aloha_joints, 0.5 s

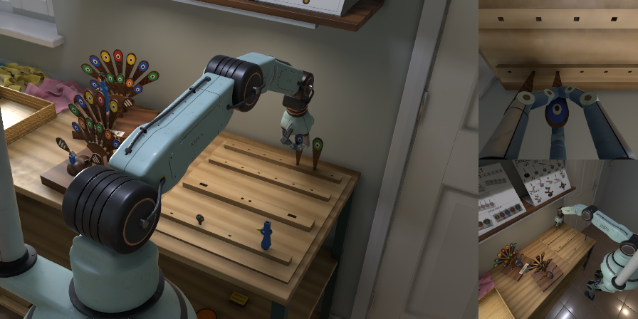R joints 3 67 46 2 45 -65, 757 -36 99, 30 0 -95, 47 87 15, 0, tips 0 -6 145, 6 2 146, -11 5 146. Torso joints 314. Base. Camera -489 -472 919, 74 38 -56, 47 -88 3
[0.053, 1.170, 0.795, 0.034, 0.788, -1.126, 0.00, 0.000, -0.006, 0.145, 0.006, 0.002, 0.146, -0.011, 0.005, 0.146, 0.314, 0.000, 0.000, 0.000]

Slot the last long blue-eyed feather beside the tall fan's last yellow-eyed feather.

[0.054, 1.122, 0.808, 0.033, 0.818, -1.125, 0.15, 0.000, 0.014, 0.131, -0.021, -0.012, 0.123, 0.016, -0.010, 0.125, 0.314, 0.000, 0.000, 0.000]
